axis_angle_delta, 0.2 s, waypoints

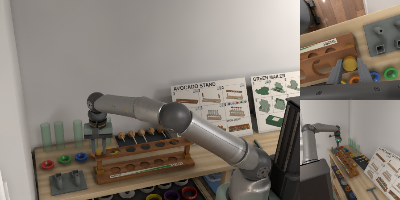R 543 -338 137, 0 0 -100, 98 -19 0, 29. Base. Camera 765 865 985, -30 -84 -45, -95 33 3

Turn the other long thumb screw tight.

position: 0.0 0.0 0.0; rotation: 0.00 0.00 -1.00 22.0; gripper: 1.9
base: 0.0 0.0 0.0
